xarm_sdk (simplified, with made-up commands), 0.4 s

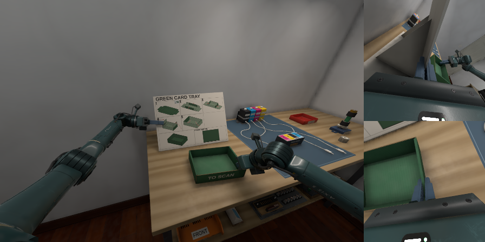R 542 -155 38, 53 20 -82, 35 -94 0, 6. L 663 249 137, 34 -93 -14, -79 -37 50, 3. Base. Camera 118 19 464, 86 18 -48, 21 -98 0
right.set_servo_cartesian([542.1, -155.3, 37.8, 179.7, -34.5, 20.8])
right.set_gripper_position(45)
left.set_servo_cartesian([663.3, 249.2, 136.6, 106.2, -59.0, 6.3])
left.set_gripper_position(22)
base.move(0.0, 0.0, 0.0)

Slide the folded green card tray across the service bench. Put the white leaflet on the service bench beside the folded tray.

right.set_servo_cartesian([616.5, -132.0, 38.7, 179.8, -34.3, 23.7])
right.set_gripper_position(0)
left.set_servo_cartesian([648.0, 277.4, 183.7, 107.4, -59.4, 5.7])
left.set_gripper_position(0)
base.move(0.1, -0.3, 0.0)
